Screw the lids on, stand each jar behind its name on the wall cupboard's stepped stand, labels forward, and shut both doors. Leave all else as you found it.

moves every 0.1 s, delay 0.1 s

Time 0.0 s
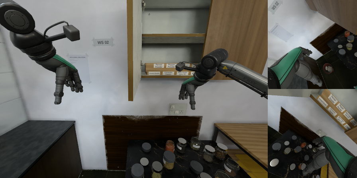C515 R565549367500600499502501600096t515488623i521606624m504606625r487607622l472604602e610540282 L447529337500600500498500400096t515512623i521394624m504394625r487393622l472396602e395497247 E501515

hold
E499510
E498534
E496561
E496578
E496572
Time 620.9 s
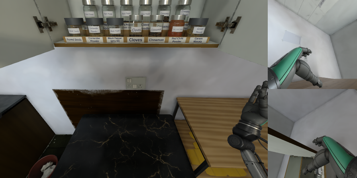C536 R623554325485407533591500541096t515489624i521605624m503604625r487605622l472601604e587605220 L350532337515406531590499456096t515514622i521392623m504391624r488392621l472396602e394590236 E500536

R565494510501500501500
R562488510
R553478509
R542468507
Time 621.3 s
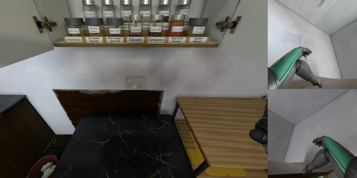C536 R649551328486406531591500541096t515489624i521605624m503604625r487605622l472601604e599600228 L350532337515406531590499456096t515514622i521392623m504391624r488392621l472396602e393590236 E500536

R526462505
R513462503
R502469501
R497478500
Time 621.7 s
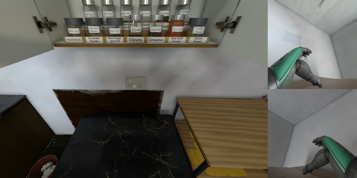C536 R659536330486406531591500541096t515489624i521605624m503604625r487605622l472601604e606594233 L350532337515406531590499456096t515514622i521392623m504391624r488392621l472396602e393590236 E500536

R497489500
hold
hold
hold
hold
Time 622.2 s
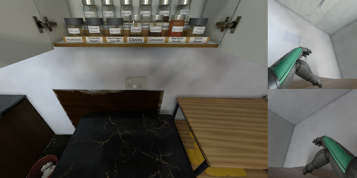C536 R658532330486406532591501541096t515489624i521605624m503604625r487605622l472601604e606594234 L350532337515406531590499456096t515514622i521392623m504391624r488392621l472396602e393590236 E500536

hold
R499500501
hold
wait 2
R492500498500501500500 L508500498
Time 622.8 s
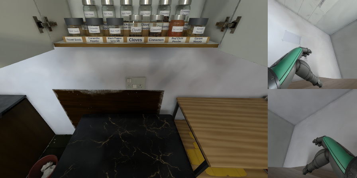C536 R658532330486406532591501541096t515489624i521605624m503604625r487605622l472601604e606595234 L350532337515406531590499456096t515514622i521392623m504391624r488392621l472396602e393590236 E500536

R481501497 L519500496
R466501495500501500500 L534501494500499500500
R454501494500502500500 L546501493500498500500
R445501494e465522494 L555501493500498500500
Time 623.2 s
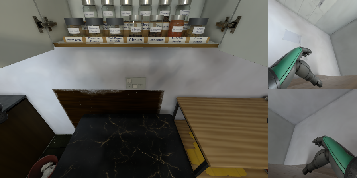C536 R648532328487406532592501540096t515489624i521605624m503604625r487605622l472601604e601598233 L360532335514406531590499457096t515514622i521392623m504391624r488392621l472396602e397594234 E500536

R441500497500502500500e464520497 L558500495500498500500
R438498501500503499500t497491497 L562498500500498501500t497508497
R439500506501503500500t497493498 L561500504500497501500t498506498
R441501512501503500500t499497499 L559501509500497501500t499502499e528514512
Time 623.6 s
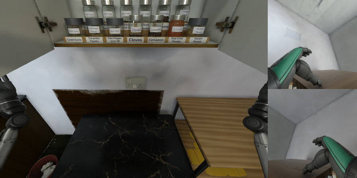C536 R624532328489406533593501536096t515490624i521605624m503604625r487605622l472601604e586607232 L384532333513406532591499459096t515513622i521392623m504391624r488392621l472396602e410603233 E500536

R442500517500503499500t499499500e474507515 L558501514500497501500e526511517
R444499522500503499500e490502517 L556500519500498501500
R446500526500502499500e498499522 L555500523500498500500
R450501531500502499500e500497529 L553500529500497500500
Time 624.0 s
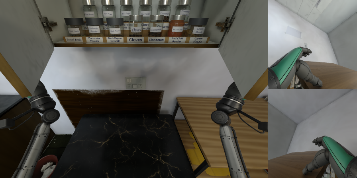C536 R600532335490406533595502532096t515490624i521605624m503604625r487605622l472601604e574611238 L408532339512406532593499463096t515513622i521392623m504391624r488392621l472396602e422609239 E500536

R452501535500503500500e494496535 L551501533500497501500
R455500539500503500500e494492541 L547500538500497501500t499502499e515493540
R457500542500503499500t498498499e495488545 L544500541500497500500e507487544
R461499544500503499500e496484547 L540500543500497500500t499502499e501482547
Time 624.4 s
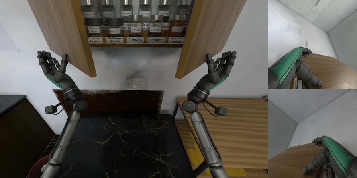C536 R581532350492406533596502528096t516490624i521605624m503604625r487605622l472601604e572609252 L429532353510406532595499467096t516514622i521392623m504391624r488392621l472395602e433609254 E500536

R465500545499503499500e497480547 L536501543499497500500e505479546
R471499542499503500500e498476544 L530500541499497501500t499502500e506477543
R476499539499503500500t500501500e498475540 L526499538499498501500t500500501l499500500e507475539
R482500534500502500500t501501501l496501500e496476534 L520498533500498500500l499500500e506475534
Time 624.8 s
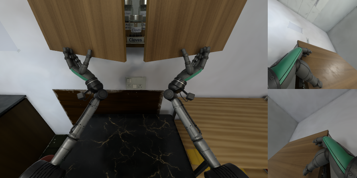C536 R567532367493406533597501523096t514488623i521605624m503604625r487605622l474603603e571601272 L443533370509406533596499472096t515516621i521392623m504391624r488391621l473394601e435600273 E500536

R487500528500501500500e493481526 L515498527500498500500r499500500l499500500
R491499520500501500500 L511498519t500499500r498500500
R494499512l500501500 L508498511500499501500r499500500
R496499502l501500500 L505499502
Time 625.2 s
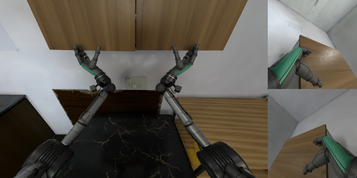C536 R562532378494406533598501521096t515489623i521605624m503604625r487605622l471604603e568592283 L449532380508406533597499474096t515514622i521392623m504391624r487391621l472395602e439592284 E500536

R499500495 L500501495
R504504486 L494504486
R510507478e509517478 L488508478
R517512468 L482512469
